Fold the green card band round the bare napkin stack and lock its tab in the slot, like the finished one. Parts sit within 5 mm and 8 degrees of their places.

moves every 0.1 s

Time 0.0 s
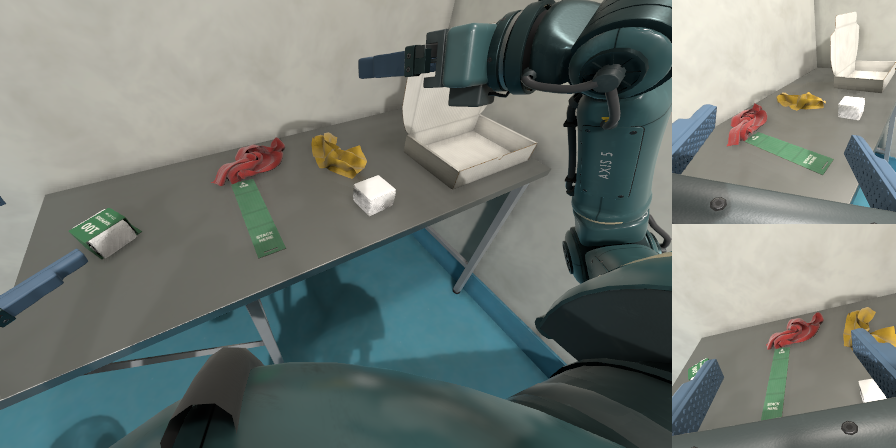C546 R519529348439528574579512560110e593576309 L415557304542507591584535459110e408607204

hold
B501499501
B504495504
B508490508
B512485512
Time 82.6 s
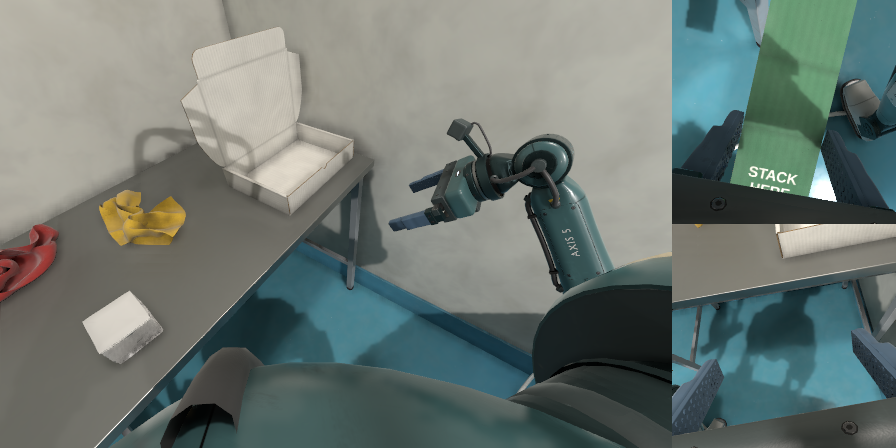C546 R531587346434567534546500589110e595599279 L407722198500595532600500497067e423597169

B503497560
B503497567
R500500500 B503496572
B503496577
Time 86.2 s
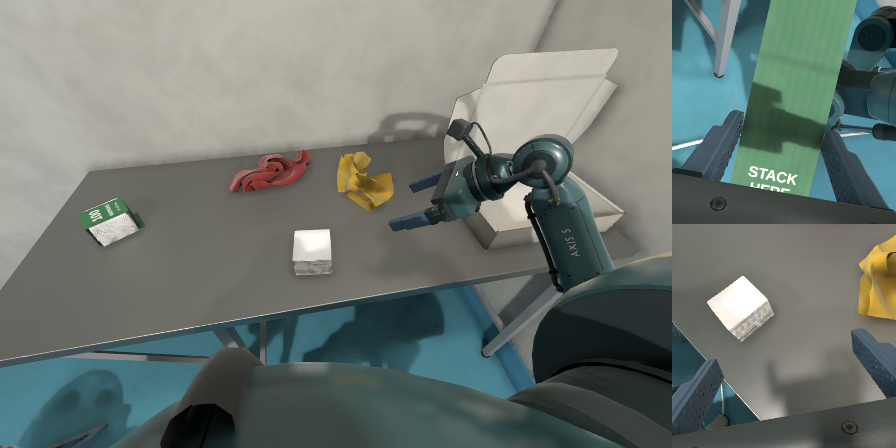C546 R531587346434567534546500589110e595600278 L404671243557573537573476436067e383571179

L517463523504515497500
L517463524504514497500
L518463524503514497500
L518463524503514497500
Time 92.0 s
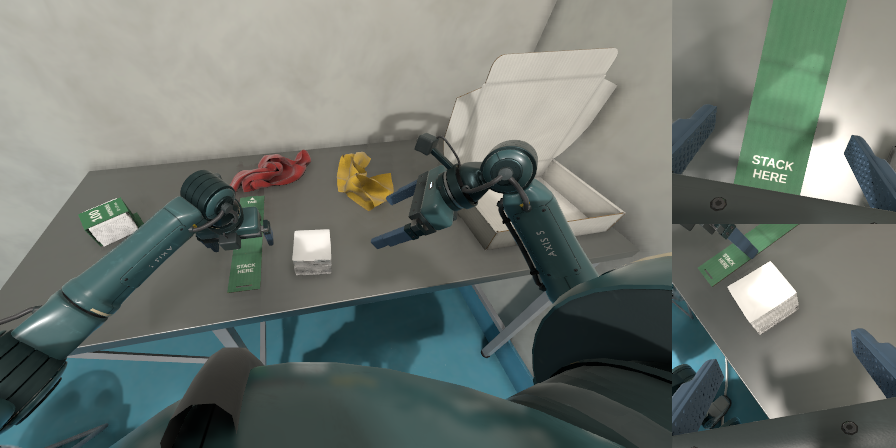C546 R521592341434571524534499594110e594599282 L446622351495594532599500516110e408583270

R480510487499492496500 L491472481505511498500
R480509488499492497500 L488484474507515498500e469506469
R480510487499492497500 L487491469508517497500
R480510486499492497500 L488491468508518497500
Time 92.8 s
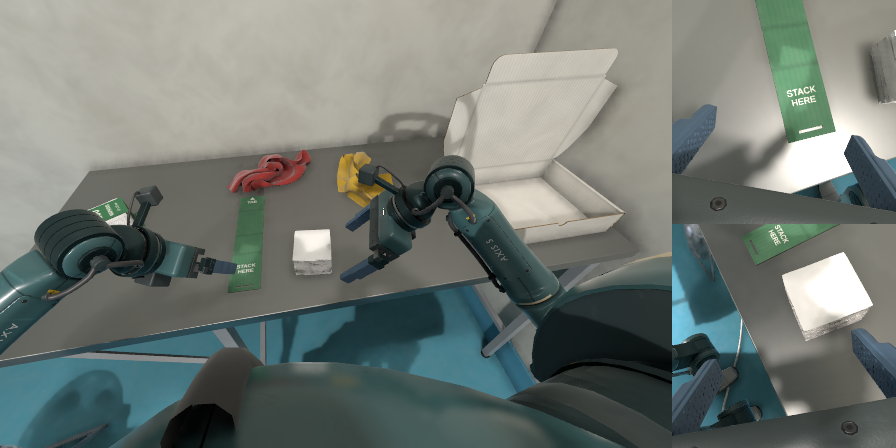C546 R505601330438578507510499599110e586601288 L437607328518585550596495473110e383581240

R485506481500493497500e491503503 L488491468508518497500
R487505480499493498500 L487491468509518497500
R489504482499495498500 L487491468509517497500
R491503485500496498500 L488491469508516497500
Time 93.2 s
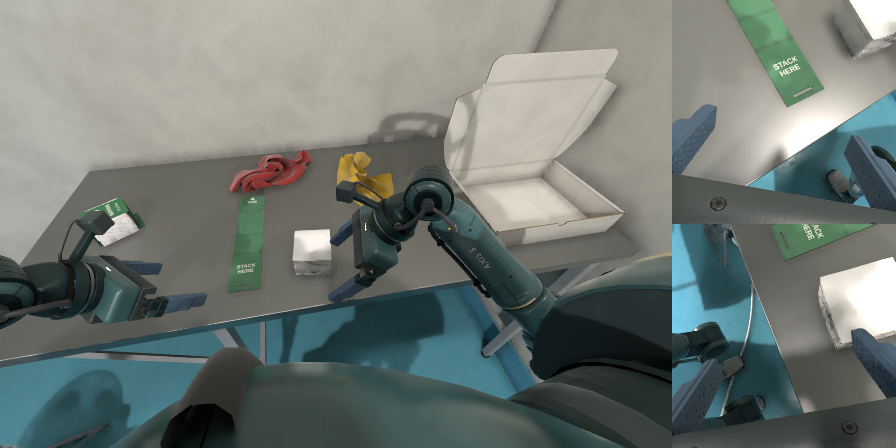C546 R498604321441581500500500600110e582602289 L431603313537576554584497446110e373572219

R493503489500497499500 L490492474507514498500
R496502492499497499500 L493494481505510499500
R498501496 L497497490502506499500
hold
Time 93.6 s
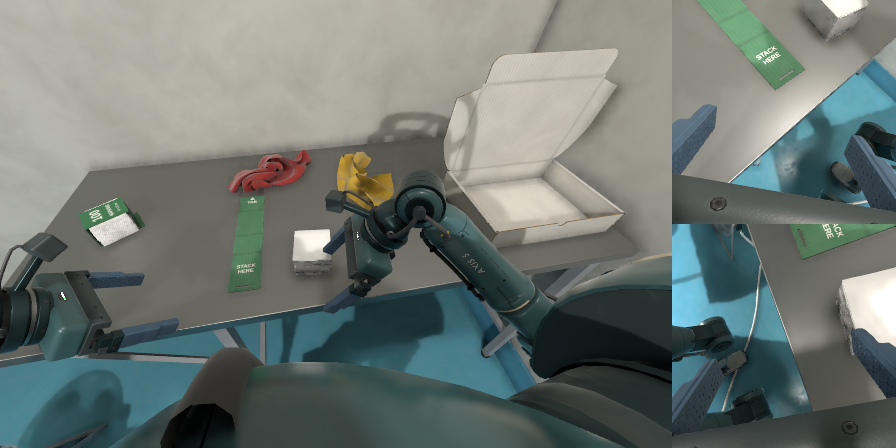C546 R496604317443582498496500600110e581603289 L428600304546571553575500434110e370562207

hold
L500500500500500500500
hold
B501500500
B509498503
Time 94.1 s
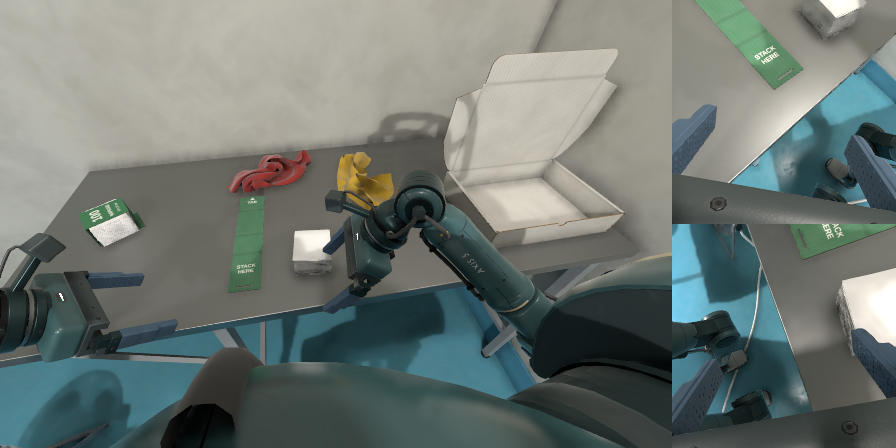C546 R496604317443582498496500600110e581603289 L428600304547571553575500433110e370562207

B523494507
B538489511
B548487514
B552486515
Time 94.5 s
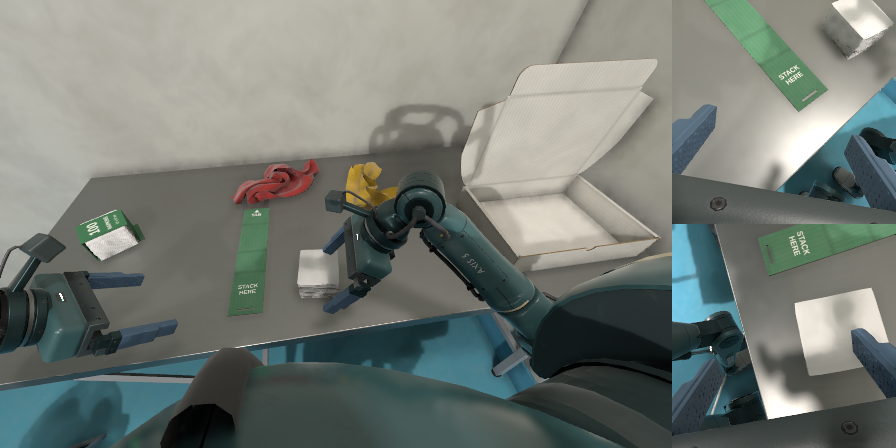C546 R496605317443582498496500600110e581603289 L428600304547571553575500433110e370562207

B547488514
B536491511
B520495506
L500499498
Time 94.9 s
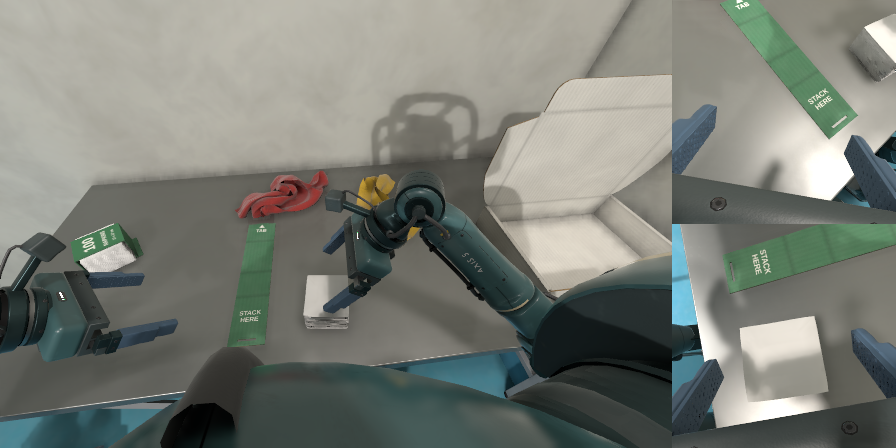C546 R496605317443582497496501600110e581603289 L428600304547571552575500433110e370562206

hold
hold
hold
hold
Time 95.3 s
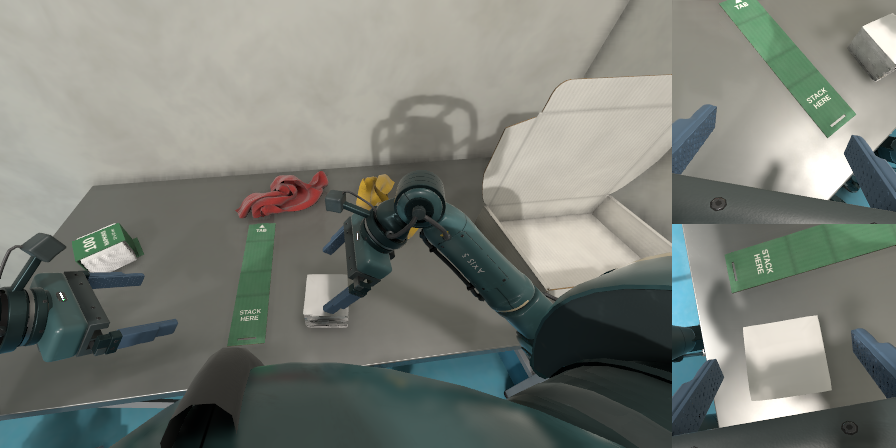C546 R496605317443582497496500600110e581603289 L428600304547571553575500433110e370562207

hold
R497499507499497504500
R493499516498494507500 L502500500500499500500
R489498524498492510500 L513502503499496500500
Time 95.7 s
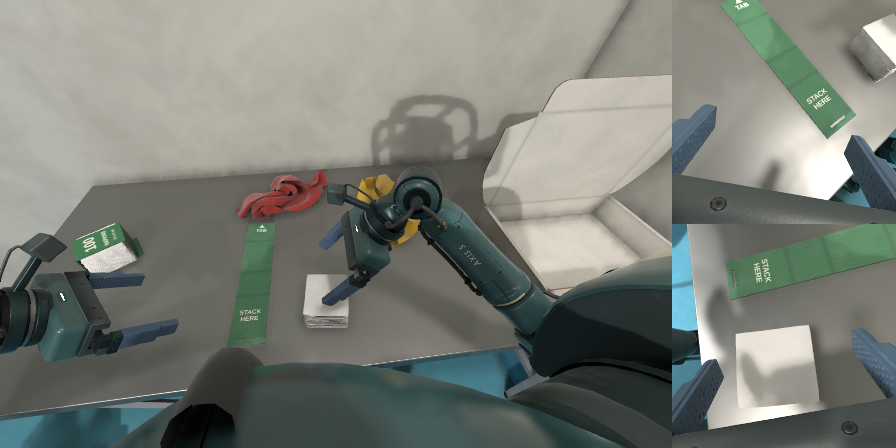C546 R495604321439579494492502600110e580603290 L428600304547571553575500434110e370562207

R487498527497490513500 L527503505498492501500
R487497529497489514500 L540504508497488502500
R488497530497489514500 L548504510497485502500
R487497530497489514500e477498515 L550504510497484501500
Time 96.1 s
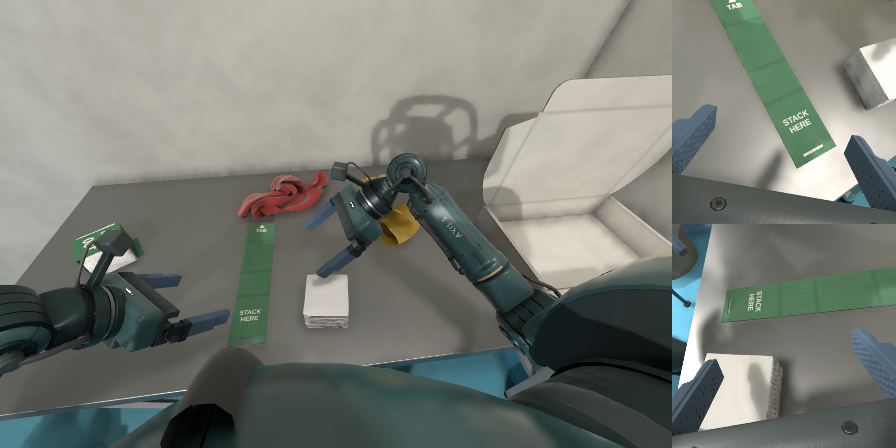C546 R489603333427565480476503597110e575602296 L444602307537574556584499446110e376577220

R487497529496489514500 L550504510497484501500
R487497529497489513500 L550504510496484502500
R489497528497490513500 L551503510496483502500
R491498522498492510500 L551504510497483502500e556520555
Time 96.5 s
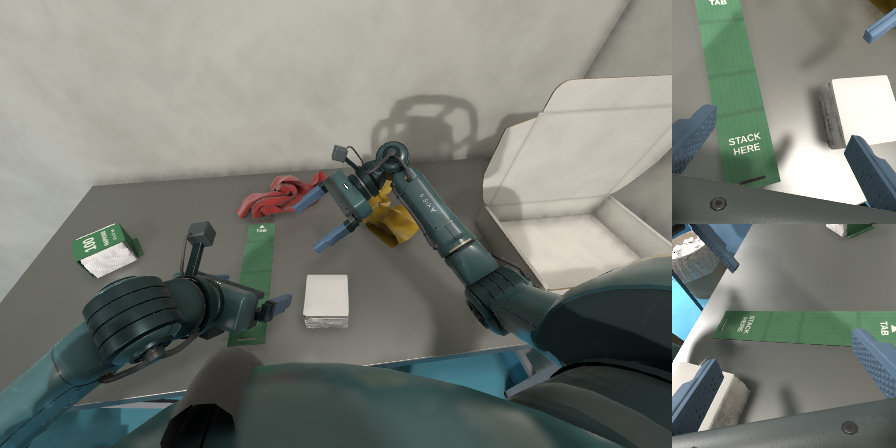C546 R483602346420546462458501591110e564599304 L468604312519578560596498471110e396594243

R494499516498494507500 L551504509497484501500e550503556
R497499509499497504500 L550504509496485501500e546489557
L549504508496485501500e546482553
L541503506497487501500e541482541
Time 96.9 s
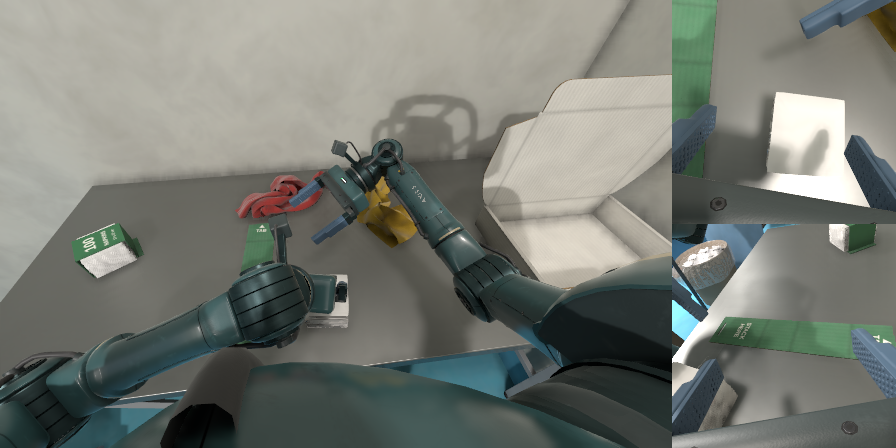C546 R482601350419542458454500589110e559596308 L489606316504581558600499493110e417592267

L530502504498491501500e531486527
L515501502499495501500e516492513
hold
hold
